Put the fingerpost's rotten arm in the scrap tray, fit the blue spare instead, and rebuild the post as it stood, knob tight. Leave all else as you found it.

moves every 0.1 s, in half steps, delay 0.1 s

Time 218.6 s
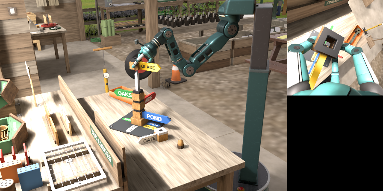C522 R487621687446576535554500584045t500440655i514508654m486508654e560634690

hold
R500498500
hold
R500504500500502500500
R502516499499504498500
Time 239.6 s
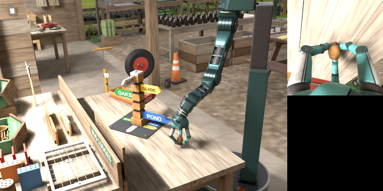C522 R539709605500600500594500535029t500476651i520511651m481511650e593640665

R500448500e500456500
R500454500e499456498
R500456500e499456498
R500456500e499456498
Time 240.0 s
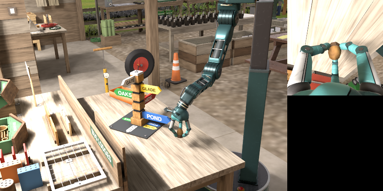C522 R539698605500600500594500535029t500476651i520511651m481511650e593630665

R500456500t500530483i468480476m533480476e500456500
R501456502i468480476m533480476e500458500
R501456502i468480476m532480476e500458500
R500458500i468480476m532480476e499456498
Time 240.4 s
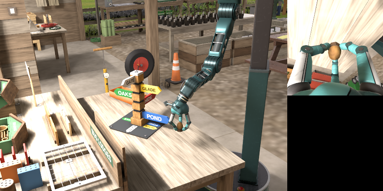C522 R539688605500600500594500535029t500476651i520511651m481511650e593621665

R500458500i468480476m532479476e499456498
R500456500i468480476m532479476e499456498
R500456500i468479476m532479476e500456500
R500458500i468479476m532479476e499456498
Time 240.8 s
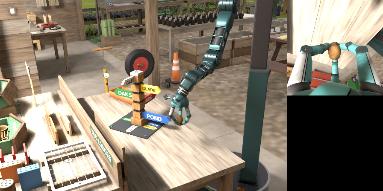C522 R539679605500600500594500535029t500476651i520511651m481511650e593611665

R500456500i468479476m532479476e499458498
R500456500i468479476m532479476e500458500
R500460500i468479476m532479476e499458498
R501470502i468479476m532479476e499456498
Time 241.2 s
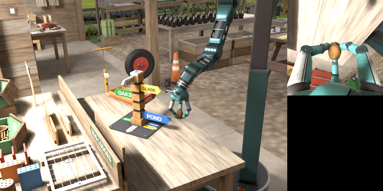C522 R539671605500600500594500535029t500476651i520511651m481511650e593602665

R500478500i468479476m532479476e499466498
Ri468479476m532479476
Ri468479477m532479476
Ri468479477m532479476
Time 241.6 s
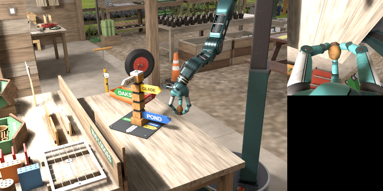C522 R539665605500600500593500535029t500476651i520511651m481511650e593595665

Ri468479477m532479476
Ri468479477m532479476
R501498502i469479477m532479476
R493488511500506500500i469479477m532479477
R485476523500514500500i469479477m532479477
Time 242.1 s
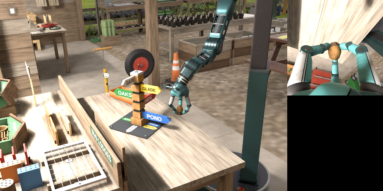C522 R539665605500600500593500535029t500476651i520511651m481511650e593595665

R471464541500524500500i469479477m532478476
R459456561502532499500i469479477m532478476
R447448574502536499500i469478477m532478476
R441444582500536500500i469478477m532478476
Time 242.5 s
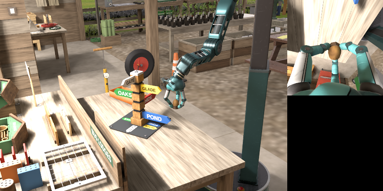C522 R534659612500600500597500523029t500476651i520511651m481511651e592597669

R440444585500532500500i469478477m532478476
R440446585502528499500i469478477m532478476
R438446584502524499500i469478477m532478476
R438446584502520499500i469478477m531478476
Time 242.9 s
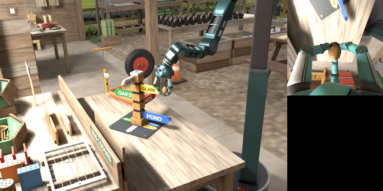C522 R521647630500600499600500497029t500476651i520511651m481511651e586598675

R438446585503516501500i469478477m531478476
R438446585503512501500i469478477m531478476
R436450586i469478477m531478476
R435450587500502500500i469478477m531478476
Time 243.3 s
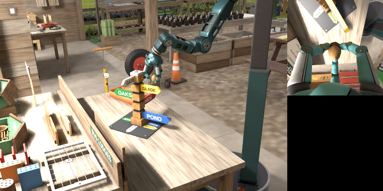C522 R506634651500600500598500482029t500476651i520511651m481511651e578595680

R436452586500496500500i469478477m531478476
R436454584500490500500i469478477m531478476
R437462582501486502500i469478477m531478476
R441472576501482502500i469478477m531478476
